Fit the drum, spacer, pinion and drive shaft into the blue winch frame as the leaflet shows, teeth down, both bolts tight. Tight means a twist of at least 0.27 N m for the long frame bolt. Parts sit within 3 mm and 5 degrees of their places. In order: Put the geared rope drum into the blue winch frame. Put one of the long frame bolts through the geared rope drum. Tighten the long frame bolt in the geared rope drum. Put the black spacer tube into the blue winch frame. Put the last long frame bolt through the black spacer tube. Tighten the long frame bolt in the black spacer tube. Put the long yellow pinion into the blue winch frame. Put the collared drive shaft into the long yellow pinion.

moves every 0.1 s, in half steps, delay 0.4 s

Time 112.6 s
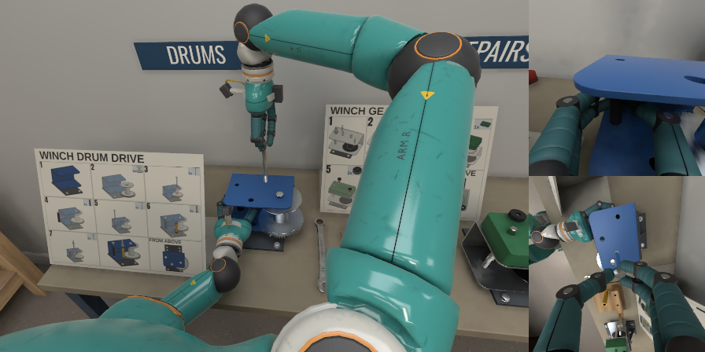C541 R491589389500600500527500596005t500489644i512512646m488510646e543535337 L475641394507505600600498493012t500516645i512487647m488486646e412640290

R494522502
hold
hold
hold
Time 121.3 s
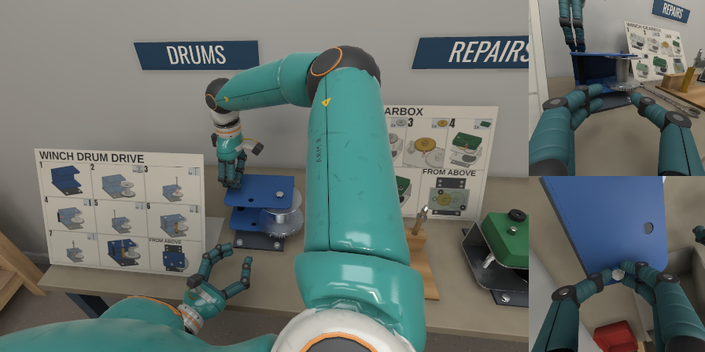C541 R474622396500600501473501404012t500485644i512513645m488514645e523540345 L476641349553500585585500447037t500528645i512473647m488473646e381650262

R499502498501392502500
R499502498501392502500
R502502499500392500500
R502502499500392500500t500503500i500498500m500498500e504508501
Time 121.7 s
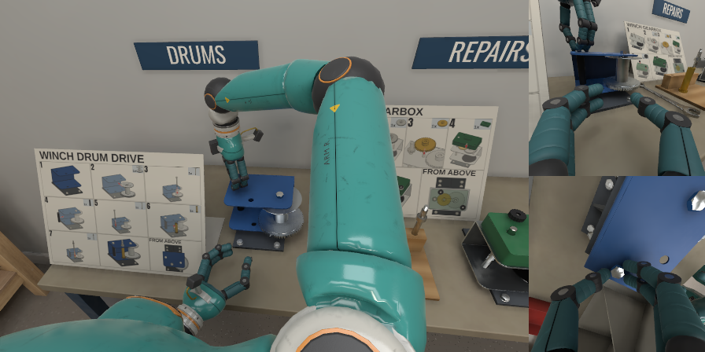C541 R474622396500600500551500414018t500482645i512517646m488517646e525544345 L476641349553500585585500447037t500528645i512473647m488473646e381650262

R502502499500392500500t500504499i500497499m500497499
R500500500501392502500t500499501i500502501m500501501
R502500499499394503500t500496501
R502500499500394500500
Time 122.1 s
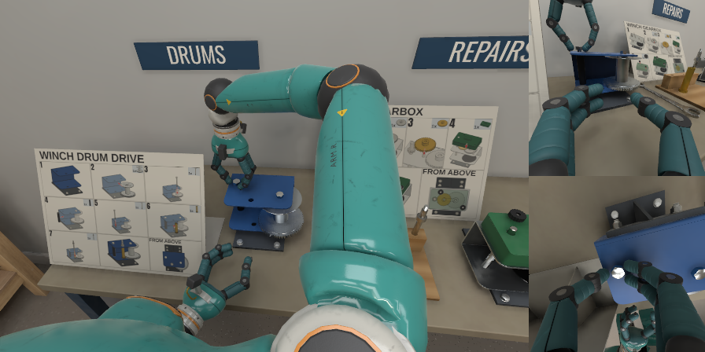C541 R474622395500600500597500477020t500481645i512518646m488518646e527547346 L476641349553500585585500447037t500528645i512473647m488473646e381650262

R502502499500392500500t500498500
R500502500500392500500m500502500e503506501
R502502499499392503500
R500500500499392503500
